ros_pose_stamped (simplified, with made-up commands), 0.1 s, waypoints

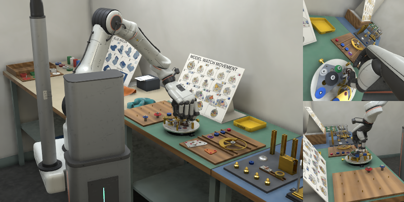R 171 -523 71, 0 0 -100, -89 -46 0, 8, tips 24 46 155, 25 88 157, 9 61 105, -14 58 93, -30 56 85. Base. Camera -1591 372 872, 87 -36 -34, -38 -92 0
pose: {position: {x: 0.1708, y: -0.5225, z: 0.0708}, orientation: {x: 0.855, y: -0.519, z: -0.001, w: 0.001}}
gripper: {position: 0.0076}
thumb: {thumb_x: 0.0242, thumb_y: 0.0458, thumb_z: 0.1547}
index: {index_x: 0.0248, index_y: 0.0881, index_z: 0.1570}
middle: {middle_x: 0.0091, middle_y: 0.0613, middle_z: 0.1049}
ring: {ring_x: -0.0139, ring_y: 0.0576, ring_z: 0.0931}
little: {little_x: -0.0301, little_y: 0.0556, little_z: 0.0846}
base: {forward: 0.0000, left: 0.0000, turn_left: 0.000}

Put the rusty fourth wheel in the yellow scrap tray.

pose: {position: {x: 0.1713, y: -0.5232, z: 0.0532}, orientation: {x: 0.857, y: -0.515, z: -0.001, w: 0.001}}
gripper: {position: 0.0086}
thumb: {thumb_x: 0.0250, thumb_y: 0.0453, thumb_z: 0.1548}
index: {index_x: 0.0245, index_y: 0.0885, index_z: 0.1566}
middle: {middle_x: 0.0088, middle_y: 0.0619, middle_z: 0.1049}
ring: {ring_x: -0.0139, ring_y: 0.0576, ring_z: 0.0930}
little: {little_x: -0.0304, little_y: 0.0560, little_z: 0.0843}
base: {forward: 0.0001, left: 0.0000, turn_left: 0.001}
